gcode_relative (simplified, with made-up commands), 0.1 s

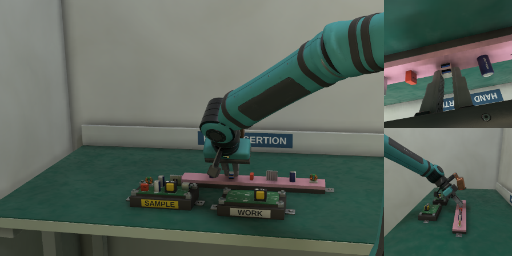R 409 438 42, 64 16 -75, -24 97 0, 14. Camera -851 -83 491, 87 44 -24, 44 -90 -2

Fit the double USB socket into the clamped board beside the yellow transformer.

G91 G1 X0.1 Y-0.2 Z2.8 A0.0 B0.0 C0.0 S0.0
